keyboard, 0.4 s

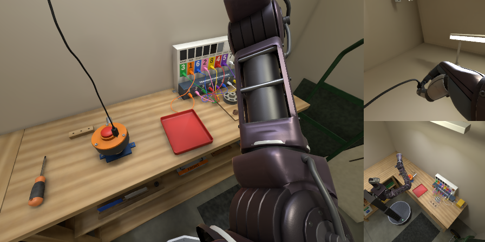R -200 -134 339, -84 43 32, -49 -87 -12, 2, tips 13 29 104, 13 49 105, 6 38 53, -8 35 47, -18 35 43. Base. Head -37 46. Camera 546, 0 72 69, 100 0 0

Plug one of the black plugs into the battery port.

> x1
